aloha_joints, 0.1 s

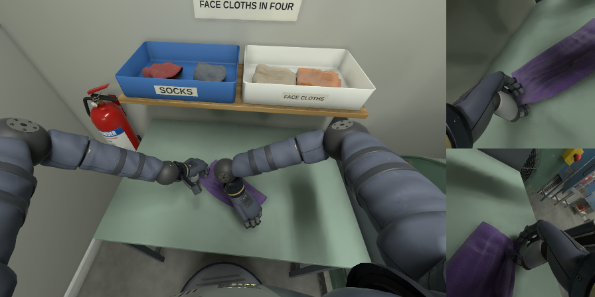R joints 71 19 -114 95 91 -90 -141, 342 -119 828, 2 2 -100, -76 -65 -3, 28, tips 15 25 124, 21 68 125, 4 69 125, -13 69 122, -27 71 109. L joints 83 24 -134 97 9 -27 96, 501 46 825, 4 -5 -100, -75 66 -6, 30, tips 15 -24 124, 21 -69 126, 4 -69 125, -12 -70 121, -28 -72 109. Torso joints 784. Base. Head -6 52. Camera 125 -8 1489, 62 -6 -78, -10 -100 0
[1.455, 0.421, -2.336, 1.688, 0.149, -0.470, 1.673, 0.32, 0.015, -0.024, 0.124, 0.021, -0.069, 0.126, 0.004, -0.069, 0.125, -0.012, -0.070, 0.121, -0.028, -0.072, 0.109, 1.239, 0.326, -1.991, 1.655, 1.593, -1.567, -2.460, 0.30, 0.015, 0.025, 0.124, 0.021, 0.068, 0.125, 0.004, 0.069, 0.125, -0.013, 0.069, 0.122, -0.027, 0.071, 0.109, 0.784, 0.000, 0.000, 0.000, -0.099, 0.900]

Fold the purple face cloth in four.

[1.460, 0.421, -2.331, 1.694, 0.207, -0.476, 1.621, 0.31, 0.015, -0.023, 0.125, 0.021, -0.070, 0.125, 0.004, -0.070, 0.125, -0.013, -0.069, 0.122, -0.028, -0.072, 0.109, 1.240, 0.327, -1.990, 1.655, 1.601, -1.576, -2.462, 0.30, 0.015, 0.025, 0.124, 0.021, 0.069, 0.125, 0.004, 0.068, 0.125, -0.012, 0.069, 0.122, -0.027, 0.071, 0.109, 0.783, 0.000, 0.000, 0.000, -0.101, 0.899]
